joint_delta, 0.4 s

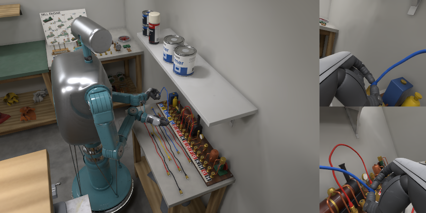R joints 7 10 -50 106 107 90 -33, 454 -151 110, 93 0 -38, 8 -97 21, 0, tips 17 36 106, 19 56 108, 7 45 63. L joints 12 7 -43 100 121 75 -36, 519 125 88, 87 -20 -45, -26 -96 -7, 0, tips 17 -36 106, 19 -56 108, 7 -45 64. Torso joints 316. Base. Camera -26 -1102 1131, 31 70 -65, 92 -38 3

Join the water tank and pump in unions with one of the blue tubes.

R520431547510568523498500t500503499i501495497m500500501 L563419512338443502631501t501494498i501506496m500500500 B500500500
